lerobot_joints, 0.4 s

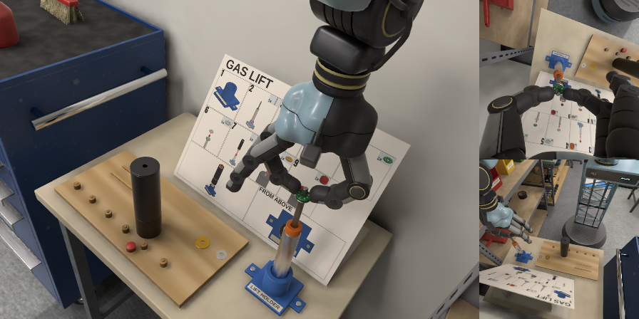R joints 45 51 34 78 -30 60 -117, 779 -340 1011, 0 0 -100, -35 94 0, 13, tips 0 -21 158, 30 95 176, 0 16 161, -30 95 176. Torso joints 562. Camera 414 -522 1393, 58 49 -65, 71 -69 11
{"j1.pos": 45.1, "j2.pos": 50.9, "j3.pos": 33.5, "j4.pos": 78.2, "j5.pos": -29.6, "j6.pos": 59.6, "j7.pos": -116.9, "grip.pos": 9, "thumb_x.pos": 0.0, "thumb_y.pos": -20.5, "thumb_z.pos": 158.3, "index_x.pos": 30.3, "index_y.pos": 94.6, "index_z.pos": 176.1, "middle_x.pos": 0.0, "middle_y.pos": 15.9, "middle_z.pos": 160.7, "ring_x.pos": -30.3, "ring_y.pos": 95.4, "ring_z.pos": 175.8, "t1.pos": 562.0}

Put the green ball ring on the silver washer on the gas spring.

{"j1.pos": 45.1, "j2.pos": 50.9, "j3.pos": 33.5, "j4.pos": 78.2, "j5.pos": -29.6, "j6.pos": 59.6, "j7.pos": -116.9, "grip.pos": 12, "thumb_x.pos": 0.0, "thumb_y.pos": -23.8, "thumb_z.pos": 158.2, "index_x.pos": 30.3, "index_y.pos": 104.1, "index_z.pos": 171.8, "middle_x.pos": 0.0, "middle_y.pos": 20.2, "middle_z.pos": 160.5, "ring_x.pos": -30.3, "ring_y.pos": 103.5, "ring_z.pos": 171.8, "t1.pos": 562.0}
